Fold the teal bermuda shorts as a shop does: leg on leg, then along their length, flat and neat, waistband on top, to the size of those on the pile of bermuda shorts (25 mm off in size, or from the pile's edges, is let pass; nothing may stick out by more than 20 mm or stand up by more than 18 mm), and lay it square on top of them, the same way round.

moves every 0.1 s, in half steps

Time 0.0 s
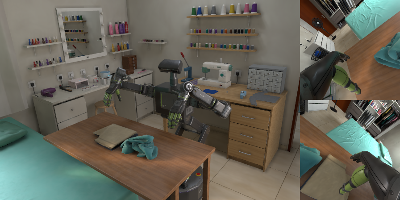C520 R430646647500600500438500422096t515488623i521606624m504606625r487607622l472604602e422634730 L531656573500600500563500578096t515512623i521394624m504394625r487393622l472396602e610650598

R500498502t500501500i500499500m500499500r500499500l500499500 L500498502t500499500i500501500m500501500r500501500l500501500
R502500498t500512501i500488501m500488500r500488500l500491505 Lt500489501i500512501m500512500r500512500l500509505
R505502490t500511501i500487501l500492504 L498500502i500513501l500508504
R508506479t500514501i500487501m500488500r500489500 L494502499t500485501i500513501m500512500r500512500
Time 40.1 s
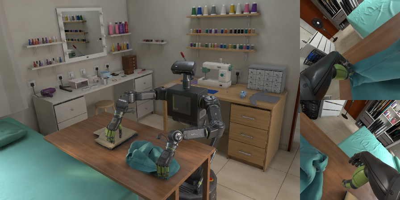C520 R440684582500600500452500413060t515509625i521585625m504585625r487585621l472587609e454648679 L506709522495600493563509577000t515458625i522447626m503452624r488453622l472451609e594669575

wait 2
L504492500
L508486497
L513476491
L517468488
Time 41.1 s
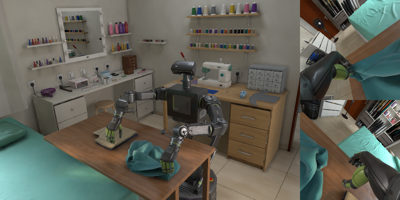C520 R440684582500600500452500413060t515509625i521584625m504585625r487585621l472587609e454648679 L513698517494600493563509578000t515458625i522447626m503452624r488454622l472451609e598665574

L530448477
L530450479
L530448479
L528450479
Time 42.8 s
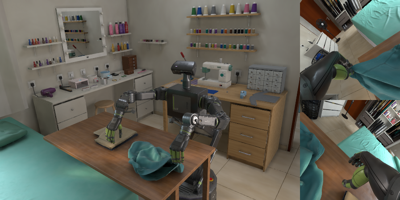C520 R440684582500600500452500412060t515509625i521584625m504585625r487585621l472587609e454648680 L524677508495600493562509578000t515458625i522447626m503452624r488454622l472451609e600656574

R499494512 L496460522496500504500
R499492514 L493448527e506478503
R498492516 L493438531496500504500e500472500
R498490518 L492432537496500504500e502472502
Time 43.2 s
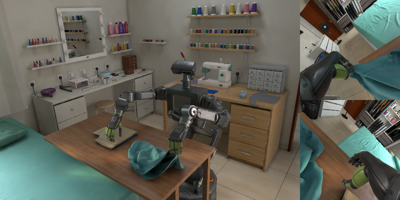C520 R440683584500600500452500413060t515509625i521585625m504585625r487585621l472587609e453647682 L523668513492599490562513577000t515458625i522447626m503452624r488454622l472451609e602652574

R500492518 L492432539496500504500
R502490516 L490430539496500504500
R502490516 L490432541496500504500
R502488516 L492432543496500504500
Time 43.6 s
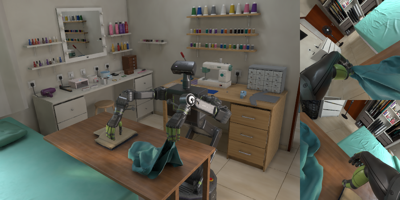C520 R440681588500600500452500413060t515509625i521584625m504585625r487585621l472587609e451647685 L520652522489598486562517577000t515458625i522447626m503452624r488454622l472451609e602646575

R502490516 L492432541496500504500
R505490515 L492432541494500503500
R505490513 L492434543493500505500
R507490513500498500500 L493434546493502505500
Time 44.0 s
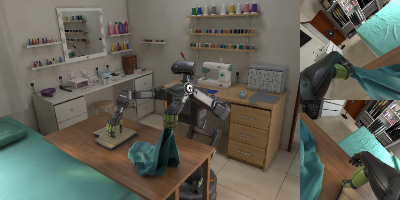C520 R440679590500600500452500412060t515509625i521585625m504585625r487585621l472587609e450646687 L518639530486597482561523576000t515458625i522447626m503452624r488454622l472451609e601641576

R509490513 L493434546493500505500e499468510
R509488513500496500500 L493434546493500507500
R509488511500496500500 L495436548493500507500
R509490511500496500500 L495436548493500505500
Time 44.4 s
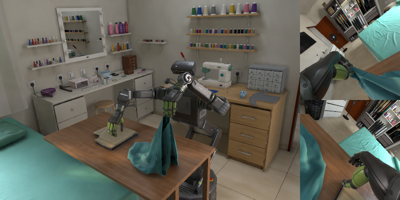C520 R442678592500600500454500411060t515509625i521585625m504585625r487585621l472587609e449645689 L517625539481596477560530575000t515458625i522447626m503452624r488453622l472451609e600634578

R509490513500496500500 L493436548491500505500
R509488513500494500500 L495436550491500507500
R509488513 L497438550491500507500
R509490511500496500500 L497440550493500505500
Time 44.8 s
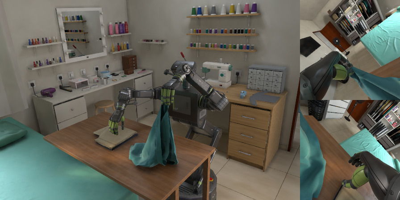C520 R444676595500600500457500410060t515509625i521585625m504585625r487585621l472587609e448645692 L515612549477593471558537573000t515457625i522447626m503452624r488453622l472451609e598628580

R509490511500496500500 L495444546493500505500
R507492511500496500500 L496452540493500505500
R505492509 L499462532496500504500
R505494507500498500500 L500472524498500502500
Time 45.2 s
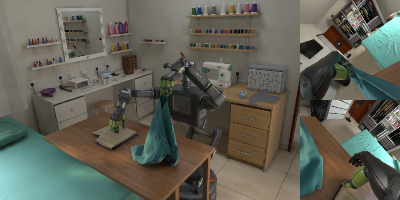C520 R445674596500600500459500409060t515509625i521585625m504585625r487585621l472587609e448644693 L514603557474591468557541571000t515457625i522447626m503452624r488454622l472451609e596623583

L500480516498500502500
R504496502 L501488508
hold
hold
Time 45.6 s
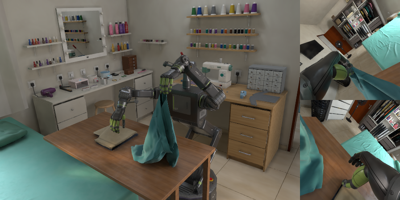C520 R445674597500600500459500409060t515509625i521584625m504585625r487585621l472587609e448644693 L514602558474591467557542571000t515457625i522447626m503452624r488454622l472451609e595621584

hold
hold
hold
R502498500 L504498502
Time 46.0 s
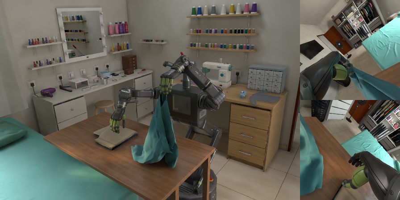C520 R445674597500600500460500409060t515509625i521584625m504585625r487585621l472587609e448644693 L514602558474591467557542571000t515457625i522447626m503452624r488454622l472451609e595621584

hold
hold
R502498502
hold
